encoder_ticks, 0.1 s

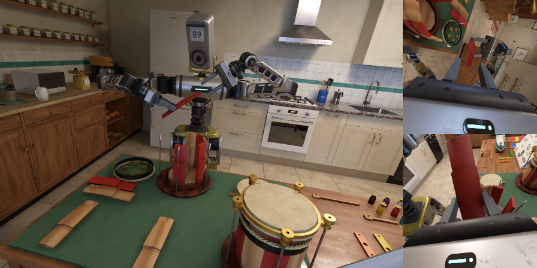R joints 92 72 -83 112 148 -58 -66, 390 -138 338, 0 91 -42, 100 3 6, 54. L joints 102 43 -69 111 121 -62 73, 381 2 431, 7 -80 -60, -2 -60 80, 41. Torso joints 475. Base. Camera 1304 -84 572, -93 8 -36, 5 99 8
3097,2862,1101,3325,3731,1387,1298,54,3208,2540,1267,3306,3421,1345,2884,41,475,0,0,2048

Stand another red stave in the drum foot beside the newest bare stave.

3096,2862,1101,3324,3732,1387,1296,44,3207,2541,1267,3305,3422,1346,2884,41,475,0,0,2049
